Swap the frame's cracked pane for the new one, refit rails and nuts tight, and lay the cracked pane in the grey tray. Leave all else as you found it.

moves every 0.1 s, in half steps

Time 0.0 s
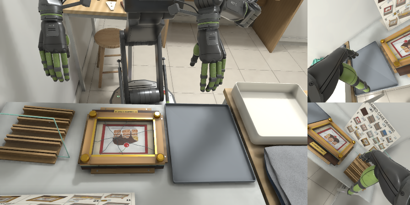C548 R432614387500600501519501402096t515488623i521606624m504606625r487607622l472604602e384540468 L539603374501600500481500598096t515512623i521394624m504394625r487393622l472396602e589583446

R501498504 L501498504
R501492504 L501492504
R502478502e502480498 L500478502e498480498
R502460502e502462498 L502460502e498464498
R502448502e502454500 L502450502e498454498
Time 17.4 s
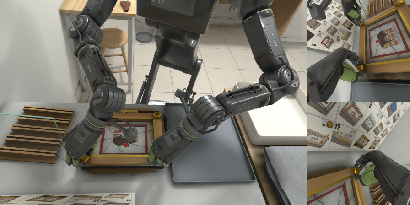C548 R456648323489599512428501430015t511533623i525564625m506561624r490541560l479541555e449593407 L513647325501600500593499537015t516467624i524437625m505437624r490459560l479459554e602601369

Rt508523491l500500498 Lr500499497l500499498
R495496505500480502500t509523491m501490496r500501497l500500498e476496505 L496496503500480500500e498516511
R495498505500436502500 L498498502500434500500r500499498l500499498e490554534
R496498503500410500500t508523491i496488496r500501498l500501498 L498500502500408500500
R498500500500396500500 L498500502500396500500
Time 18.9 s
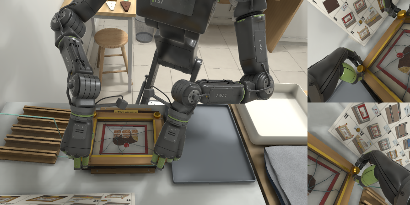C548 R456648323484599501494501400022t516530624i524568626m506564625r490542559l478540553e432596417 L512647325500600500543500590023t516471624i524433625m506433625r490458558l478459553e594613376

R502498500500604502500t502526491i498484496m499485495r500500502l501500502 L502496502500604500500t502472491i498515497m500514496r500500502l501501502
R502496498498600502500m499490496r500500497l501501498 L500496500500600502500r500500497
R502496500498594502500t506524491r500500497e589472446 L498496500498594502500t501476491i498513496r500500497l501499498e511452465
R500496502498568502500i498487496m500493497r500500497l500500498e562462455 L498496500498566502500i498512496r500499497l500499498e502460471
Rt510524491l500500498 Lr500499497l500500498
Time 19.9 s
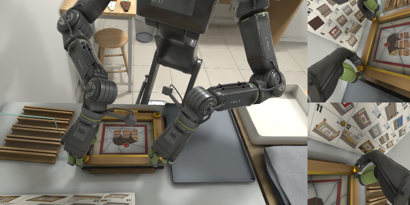C548 R456648324485599507460500408013t518533623i524566625m505558624r490542557l478541551e435593413 L513647326500600500572500570016t515467624i524437625m506436625r490457557l478459552e597612376

R504500499498400500500t500520493i498486496m500495498 L502502498500402500500
R506500499498412498500t500521492i498485495m500494497r500501499 L502502498500414498500
R506500501498428498500t500515495i498489497m500495498e475482509 L504502499500428498500t502483494i499507498m500508497
R508500500498460498500t500504499i499497499m500499499r500499500 L504502499500460498500t501495498i500502499m500502499
R508500500498496500500t500498500i500501500m500502500r500499501 L506502499502496498500t500501500i500498500m500499500
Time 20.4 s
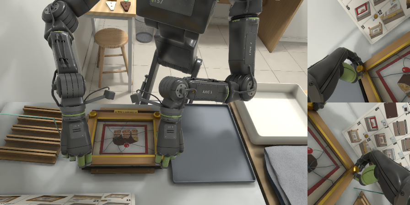C548 R455648323484599494537500407013t519534623i523567626m506557624r490543556l478542550e425589419 L512647326499600499500501600016t514468624i524438625m506436625r490457556l478458552e581620381

R510500500500538500500t500496500i501503500m500504500e520528500 L506500499502540498500t500503500i500496500m500496500
R508500500500570500500t500494500i500505500m500507500l500499501 L504500501500574498500t500505500i500494500m500494500e568472483
R506498499500588500500t499506499i499495499m500497499r500498509l501497508 L504498501500592500500t501491498i499503499m500504499r500502509l501502507
R506498499500602502500t500517496i499489498m500491498r500499506l501498506 L502498502500604500500t501481495i499510498m500510497r500502506l501502505
R502498500500608502500t501526492i499485496m500486496r500500501l501500502 L500496502498608500500t502473491i498514497m500514496r499500502l500500501
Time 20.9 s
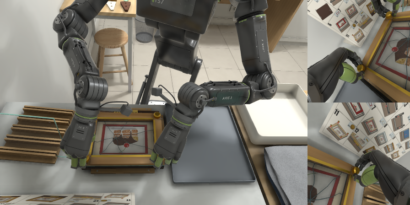C548 R456648323484599503485501401018t516530623i523567625m506560624r490540561l479539555e435595414 L513647325500600501551499586019t516469624i523435625m506435624r490459561l479460555e596613377

R502496498498604502500t504524492i499489497l501501498 L500496500498604502500t502476491r500500497l500500498
R502496500500596502500m500489495e593470445 L498496500500596502500i498512496r500500497l500500498e513446461
R500496502500562502500t507524491r500501497l500500498 L498494500500562502500r500499497l500499498
R498496502500520502500t508522492i497490497l500500498e519478484 L498496502500520502500r500499497l500499498
R499496504500470500500t509519493i496491497m499491495r500501497l500500498 L497496505498468500500e496526519
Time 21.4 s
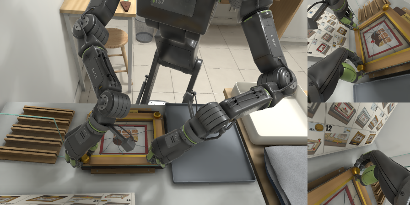C548 R456648323490599513421500438015t512532624i526565625m507560625r490542558l479540553e451591404 L513647325500600500596500526015t516467624i524436625m506437625r490458558l478459553e600603370

R499498504500426500500t509519494m499491496l500501498 L497498505500424500500t501477491r500499498l500499498e486556542
R500500502498402500500t507517494i497492497m499492496r500501498 L498500502500402500500
R500500500498392498500t504521492i498488496m500491496 L498500502500392500500
R502502500498394500500t501523491i499487496m500491495l500501499e430488540 L500500500500392500500
R504500499498406500500t499522492 L500500500500404500500
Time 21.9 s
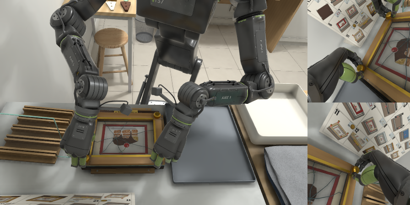C548 R455648324483598501495500400014t521533623i524566625m506557624r490543556l478541551e430591416 L513647326500600500543500591015t514467624i524437625m506436625r490457556l478458551e592617380

R504500499498416498500t498522492i498486496 L500502500500416500500
R506500501498434498500t499512496i499492498m500495498 L502502500500436500500t502487496i499506498m500506497
R506500501t501501500i500499500m500499500 L502502500500468498500t501499500i500501500m500501500
R508500500498508500500t501498500i500502500m500502500e506514501 L504500499500508498500t501502500i500498500m500498500
R508500500500548500500t501496500i500504500m500504500e529542500 L504500499500552500500t501503500i500495500m500496500
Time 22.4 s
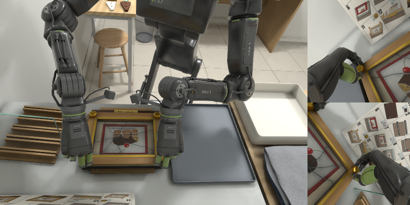C548 R455648323484599494534500406017t519531624i524567626m506559625r490543556l478542551e425589418 L512647326500600500503500600018t513469624i524436625m506436625r490457556l478458551e581621382

R506500501500576500500t496499501i499500500r500498506l501498505e547548491 L504498501500578500500t501501500i500498500m500499500r500502506l501502505
R504500499500596500500t497509498i499493498m500494498r500497509l501497508 L504498501500594500500t502489498i499505500m500506499r500502508l501503507
R502498500500608502500t499520494i499487497m500488496r500499505l501498504 L502498500500606500500t502479494i498511498m499511497r500501504l501501504
R502498500500608502500t503525491i499487497m500486495r500501498l500501499 L502496500500608500500t502474491i498513497m499512496r500499498l500499499
R502496498500604502500r500500497l501501498e599482442 L500496500498602502500i499512496r500500497l501500498
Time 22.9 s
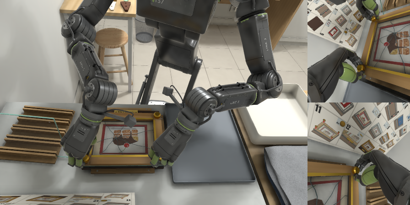C548 R456648323486599509450501413014t513532624i524564625m506557624r490541562l479540556e442597411 L513647326501600500579499561016t516468624i523436625m506437625r490459561l479460556e598610375

R502496500500588502500t506524491i498489497r500500497l501501498e587462444 L498494500498586502500i499513496r500500497l500500498
R500496502498548502500t508523492m499491496r500501497l500501498 L498494500500546502500r500499497l500499498
R498496502498502500500t510518494i496491497m500493496r500501497l500500498e497486494 L498496502500500502500r499499497l500499498
R499496504500452500500t511516495i496492497m500494497l500500498 L496498503500450500500e491536528
R498498502500414500500t510512497i497494498m501496498r499501498l500501498 L498498502500414498500t500478492i498511496m500508496r500499498l500499498e480556543
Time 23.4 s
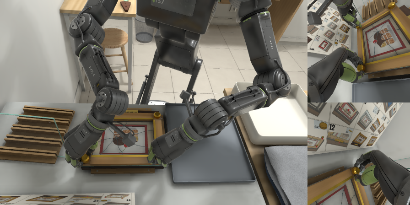C548 R456648323488599511432500427015t514531624i525566625m506558625r490542558l479541552e446592407 L513647325500600500591500541016t515468624i524437625m506438625r490458557l478459553e599609374

R500500502500394500500 L498500502500394500500t501482493i498509497m500506497
R504500499498386500500t502517494i498490497m500495498 L498500500500386500500t502480493i498510497m500509497r500499499
R506502499498396500500t500523491i498487496m499492496e440488536 L500500498500396500500t504477492i498511497m500511496
R506502499498412498500t499523491 L502502498500410500500t505476491
R508500500498422498500i498485495 L502502500500422500500t505475490
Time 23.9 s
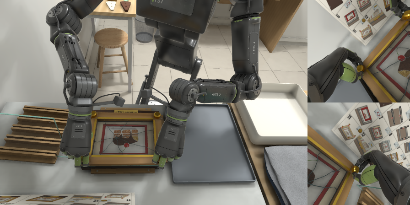C548 R455648324483599497519500402012t520534623i523566625m505555624r490543556l478542551e427591418 L512647326499600500520500598016t513468624i524438625m506437625r490457556l478458551e584621383

R508500500498448498500t499522492 L502502500500450498500t505475491i498510496
Rt499520492m501494497 L502502500500480498500
hold
Rt498519493i499485496m501495498 Lt505477491i498509497m500509496
Rt497519493i499486496m500495498
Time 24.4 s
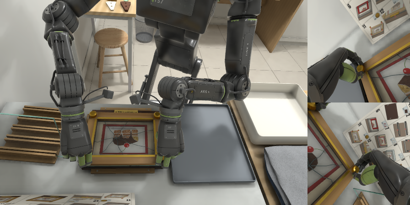C548 R455648323485599493540500408012t519534623i523566625m506555624r490543556l478542551e425590419 L512647326499600500497500600016t513468624i524438625m506437625r490457556l478458551e578623384

Rt497518494 Lt506475491i498510497
Rt497517494i499488496m500496498
Rt498516495
Rt498514495m500497498
Rt498512496i500490497 Lt504478493i498510497m500508497
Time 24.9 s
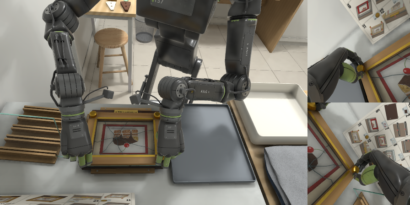C548 R455648323485599493539500408012t518533624i523566625m506556624r490543556l478542551e425590419 L512647326500600500497500600016t514468624i524437625m506438625r490457556l478458551e578623384

Rt499505498i500496499m500499499 Lt502491498i499504499m500503499
R510500500500504500500t500499500i500501500m500501500 L502502500500506500500t500501500i500499500m500499500
R511500502500530500500t500497500i499503500m500502500e516520497 L502500502500532500500t500502500i500497500m500497500
R508498500500564502500t501496500i499505500m500505500e531530492 L502500502500566500500t500504500i500495500m500495500
R508498500500586502500t499499501i501499500m501501501r500498510l501497508e545526481 L504498501500586500500t501496499i499502500m500501500r500503510l501503508
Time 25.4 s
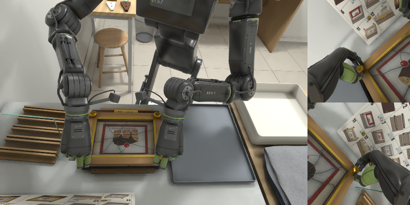C548 R455648323483599497517500401019t516530623i523569625m506559624r490543556l478542551e428593418 L512647326500600500522500598022t515471624i524434625m506434625r490457556l478458551e585621383

R506498499500602500500t500507499i501495499m500496499r500498509e564516465 L504498501498602500500t501489498i499506499m500506499r500502508l501503507
R504498499500612500500t500514497i500491499m500492498r500499504l500499503 L502496502498610500500t501482496i499510498m499509498r500500503l500501502
R502496500500610502500t502517495i499492498m500491496r500500497l500500497 L502496500500608500500t501483495i499508498m499508497r500500497l501500498
R502496500500602502500r500500497l501501497e599474442 L500496500500600502500t500484495i499508498m500508497r500500497
R500496502500568502500t504516495i499494498m499491496r500500497l501501498e568464454 L500494500498568502500m500508497r500500497l501499498
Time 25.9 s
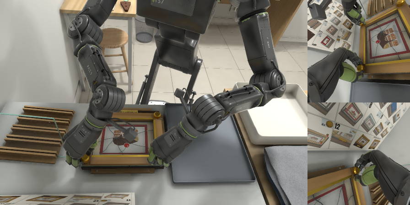C548 R456648323488599511435501424016t513531624i524565625m506559625r490540562l478539556e449593406 L513647326501600500589499545016t517468624i524437625m506436625r490459561l479461555e598609374

Rt506516495i498492498r500501497l501501498 L498494500498526502500l500499498
R498496502498476500500t507516495e473498507 L498496500500474500500t499484494r500499497l500500498e488526521
R500496502498430500500t508517495r500501497l500500498 L498498502500428500500t498484494l500500498
R500498502500402500500 L498500502500400500500e474552542
R502500502500388500500t502517495r500501498l500501498 L500500500500388500500t500484495r499499498l500499499
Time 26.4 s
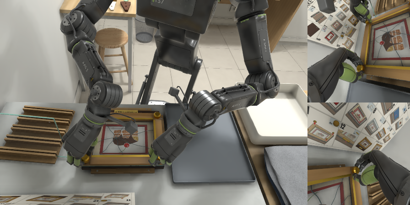C548 R456648324486599509446500416015t517532624i524565625m505557625r490541558l479540553e438592411 L513647326500600500582500557016t515468624i524437625m506436625r490459557l479460552e595615379

R504500499498390500500e425488543 L500500498500390500500
R504500501498404498500 L502502498500404500500
R504500501498416498500t498515495i499491497m501493497r500501499l500501500 L504502499500416500500t502483495r500499499l500499499
R506500501498434498500t499508498i499495499m500496499 L504502499500436498500t502490497i499503499m500505498r500499500l500499500
Rt500501500i500499500m500499500r500499500l500499500 Lt500499500i500501500m500501500r500501500l500500501
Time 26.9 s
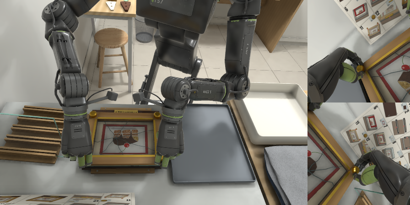C548 R456648323484599494536500407015t517532624i524566625m506558626r490543556l478542551e425589418 L512647326499600500501500600016t514468624i524438625m506436625r490457556l478458551e578624386

R506500501500510500500t501498500i500502500m499501499r500499501l500499500 L504502501502512498500t500502500i500498500m500498500r500501500l500501501
R506500501500550500500t501496500i500504500m500504499e529540500 L504500501502552498500t500503500i500495500m500496500
R506498501500578500500t498499500i500501500r500499506l501498505 L504498501500578498500t501500500i500498500m500499500r500501506l501502505
R502498502500598500500t499508499i500495500m501495499r500499508l501498508 L504498501500596500500t501491498i499505499m500505499r500501509l501502507
R500498498500612502500t500515496i499491498m501490497r500500504l501499504 L502498502500612500500t502484496i499509498m500508498r500500505l501500503
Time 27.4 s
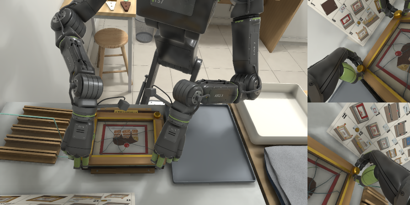C548 R456648323484599500499500400021t515529624i524568625m505562625r490541560l479540554e432595416 L512647326501600500539500592022t515471624i524435625m506434625r490459560l478461555e589620383

R500498498500616502500t502518495i499491498m500488496r500501498l500501499 L502496500500614502500t501482494i499511497m500509497r500499498l501499498
R502496500500610502500t504518495r500500497l501501497 L500496500500608502500r500500497
R500496502500586502500t506518495r500500497e584466449 L500494500498584502500r500500497
R498496502498544502500i498493498r500500497l500501498 L498494500498542502500t500484495r500499497l500499498
R498496502498492502500t508517495l500500498e487490498 L498494502500490502500r500499497e492516510
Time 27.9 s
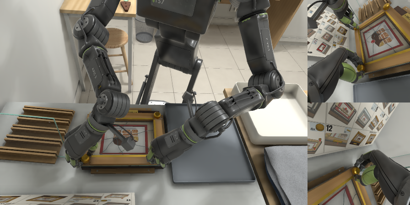C548 R456648323490599513421500439016t512531624i525566626m506559625r490541559l479540554e452592405 L513647325500600500597500526015t516468624i525438625m506437625r490459559l479460554e596610374

R498496502498440500500 L498496502500438500500e487542535
R498498502498406500500t508513496i498493498m500494497r499501498l500501498 L498498502500404500500r500499498l500499498
R500500502498390500500t505514496 L498500502500390500500
R502500500498390500500t501516495i499493498m500494497e425492543 L500500500500390500500
R504500499498402500500t498516495i499492498r500501499 L500500500500402500500
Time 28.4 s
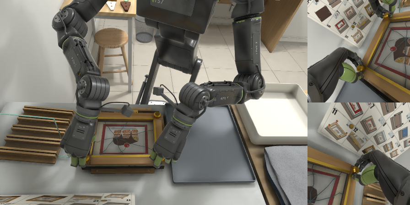C548 R456648324483598502491500400014t520532624i524565625m506557625r490542557l478541551e431593416 L512647326500600500546500589015t514468624i525438625m506436625r490457556l478458551e588621384

R506500501498414498500 L502502500500414500500
R506500501498430498500t499510497i499494498m500496498 L502502500500430498500t502489497i498505499m500505498
R506500501498462498500t501502500i500499500m500499500 L504502499500462498500t501497500i500501500m500501500
R508500500500502500500t501498500i500501500m500501500r500499500 L504500499500502498500t500501500i500498500m500498500
R508500500500544500500t500496500i500503500m500504500e520524498 L504500501500546498500t501503500i500496500m500496500
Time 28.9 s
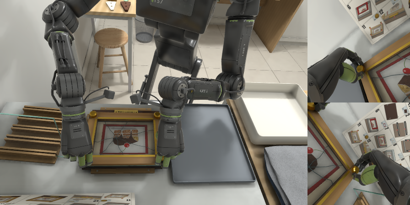C548 R455648323484599494536500407016t519531624i524567626m505557625r490542556l478542551e426590419 L512647326499600499501501600018t513470624i525438625m506436625r490457556l478458551e576625388

R506498501500574500500t500493500i500507500m500509500r500499501l500500501 L504500501500576500500t500506500i500493500m500493500r500500501l500500501
R506498501500594500500t498506499i500496499m501497499r500499509l501498508 L504498501502594500500t501492499i499504500m500503500r500502509l501503508
R502498500500608502500t498514497i499490498m501494498r500499506l501498506 L502498502500608500500t502485496i498509498m500509498r500502506l501502506
R498498498500616502500t499520495i499488498m500487496r500501501l500500501 L500496500500614500500t502480494i498512497m500512497r500500501l501500501
R498496498500616502500r500500497l500500498e606484440 L500496500500612500500m500507497r500500497l501499498
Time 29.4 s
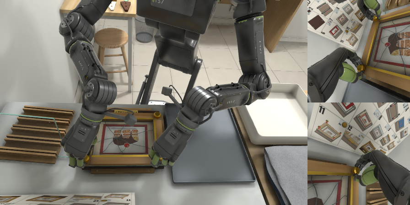C548 R456648323485599507462501407016t515531624i523564625m507561625r490541563l479540557e441595411 L513647326501600500571499571017t515469624i524436625m506437625r490459563l479461557e594616380

R498496502500594502500t504517495m499489496r500500497l501501498e589462444 L498494500498592502500m499506498r500500497l500500498
R499496504498550502500r500501497l501501498 L498494502499548504500t501483495r500500497l500500498
R497496505498498502500r500501497l500501498e495490497 L498494502500498502500l500500498
R497496505498446500500t506517495l500500498e441504524 L499496504500446500500m500505498r500499497l500499498e496524523
R497498505500412500500i497492498r500501498l500500498 L497498505500410500500t500488497i499507498m500503499l500499498
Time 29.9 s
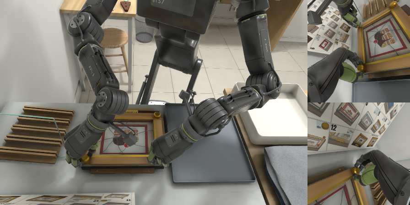C548 R456647323488599511434500425016t517531624i524564625m506559626r490542558l479541553e445591407 L513647325500600500590500544016t515468624i524437625m506437625r490459558l479460553e596613377

R498500502500394500500 L498500502500394500500t501487496i499508498
R500500502498388500500t498516495m500492496l500501499e419494546 L498500500500390500500t502486496i498508498m500505498r499499499l500499499
R502500502498400500500 L498500500500400500500t503484495i498509498m500506498
R502500502498414500500t495515495i499491497r499501499 L500502500500412500500t504483494i498509497
R502500502498426498500t496511497i499493498m500494497 L502502500500424500500t503487496i499507498m500505498
